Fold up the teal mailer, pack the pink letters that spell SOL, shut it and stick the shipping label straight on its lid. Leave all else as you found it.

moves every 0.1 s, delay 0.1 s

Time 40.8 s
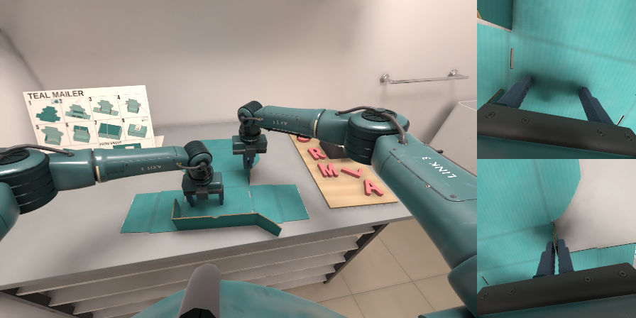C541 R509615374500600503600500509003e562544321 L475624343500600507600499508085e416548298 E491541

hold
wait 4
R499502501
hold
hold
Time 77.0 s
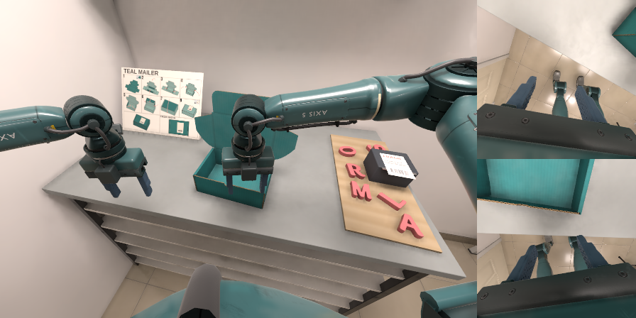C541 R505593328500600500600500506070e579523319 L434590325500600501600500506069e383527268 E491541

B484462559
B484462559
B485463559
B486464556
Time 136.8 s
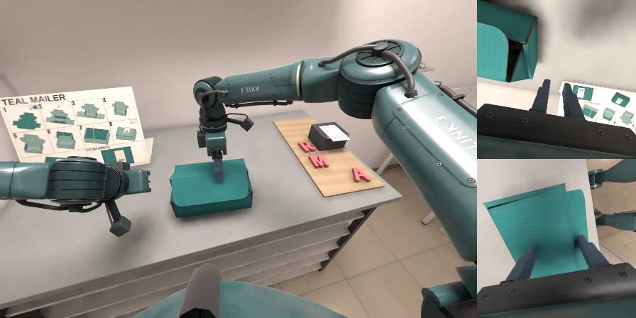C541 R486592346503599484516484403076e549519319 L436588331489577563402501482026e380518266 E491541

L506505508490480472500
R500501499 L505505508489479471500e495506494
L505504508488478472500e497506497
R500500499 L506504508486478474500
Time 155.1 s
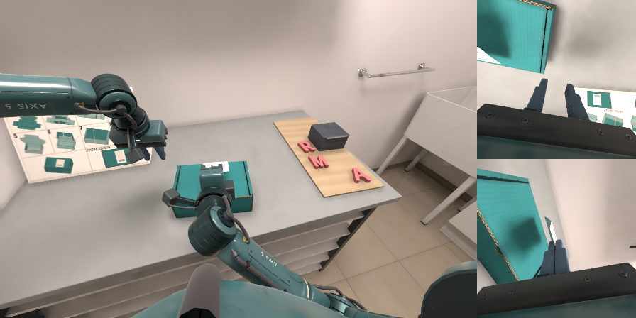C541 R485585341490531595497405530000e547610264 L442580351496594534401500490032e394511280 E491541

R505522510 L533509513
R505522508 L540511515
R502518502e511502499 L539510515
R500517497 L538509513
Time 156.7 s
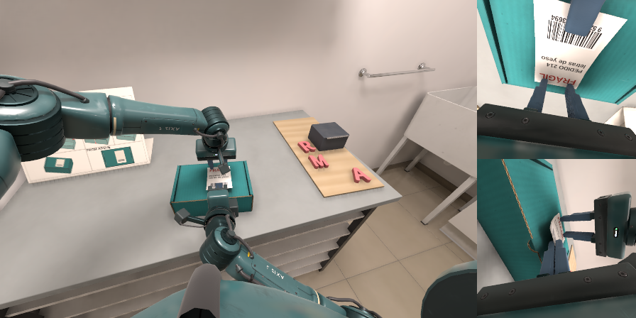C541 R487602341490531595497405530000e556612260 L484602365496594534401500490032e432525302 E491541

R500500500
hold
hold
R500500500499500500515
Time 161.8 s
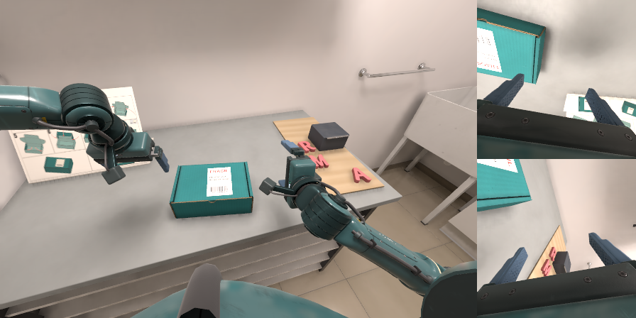C541 R532583346490531594497405531109e602595268 L439580337496594534401500490109e387508271 E491541

done
